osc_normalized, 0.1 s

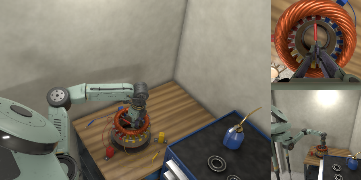R 686 170 913, -3 10 -99, 95 30 0, 2. Base. Camera 107 -551 1989, 46 58 -67, 81 -59 5

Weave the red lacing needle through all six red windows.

[0.001, 0.008, 0.000, -0.004, -0.003, 0.099, 1.00, 0.000, 0.000, 0.000]
